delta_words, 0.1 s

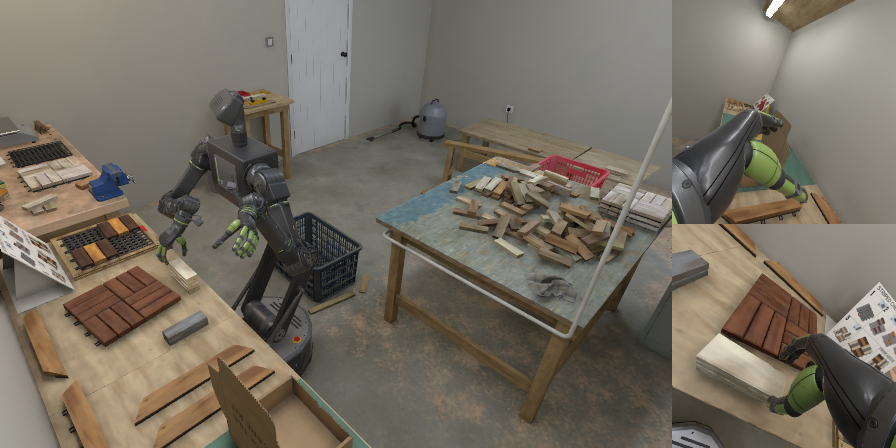R -626 1020 1349, -1 100 0, -73 0 -69, 60, tips 15 9 124, 24 84 126, 7 84 125, -10 40 66, -21 40 59. L -307 713 993, -53 35 -77, -70 34 63, 96, tips 15 12 123, 21 -106 124, 4 -106 125, -13 -107 122, -28 -104 102. Base. Camera 1126, 1 54 84, 100 -1 0

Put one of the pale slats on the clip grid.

R right 13 down 7 near 12 close 1t500501500i500500500m500499500r500500499l500500500 L right 0t500500500i500500500m500500500l500500500 B500500500
